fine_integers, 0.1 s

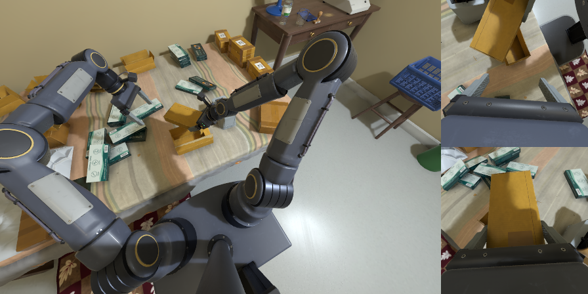R 497 -128 193, 55 45 -71, 64 -77 0, 106. L 571 71 279, -17 -30 -94, -87 50 0, 110. Camera 32 -29 767, 43 -21 -88, -44 -90 0
49658,-12818,19333,-25269,-9130,-10487,10568,57130,7094,27911,14143,-24485,2497,10965

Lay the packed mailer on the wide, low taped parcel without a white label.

48158,-18362,19255,-26294,-7309,-10908,10269,57135,7112,27880,14144,-24496,2509,10965
